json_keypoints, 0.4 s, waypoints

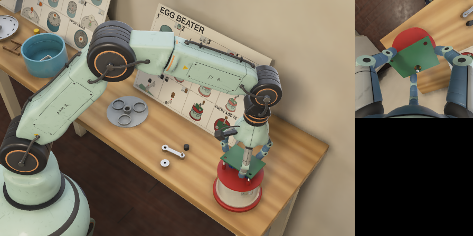R 315 -435 152, -14 1 -99, 87 48 -12, 84, tips 0 -49 147, 48 28 146, -40 22 146. Base. Camera -356 -758 1170, 50 41 -76, 63 -78 0
{"arm": {"points": [331.5, -435.7, 270.9, 269.9, -459.8, 158.1, 360.0, -409.5, 146.0], "thumb": [0.0, -49.0, 146.5], "index": [48.1, 27.6, 146.4], "middle": [-39.5, 22.1, 146.3]}, "base": [0.0, 0.0, 0.000]}

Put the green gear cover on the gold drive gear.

{"arm": {"points": [331.2, -435.7, 268.0, 274.5, -456.0, 155.0, 351.9, -412.8, 143.7], "thumb": [0.0, -41.2, 145.7], "index": [42.8, 23.4, 146.3], "middle": [-31.4, 15.1, 144.5]}, "base": [-0.1, -0.2, 0.000]}
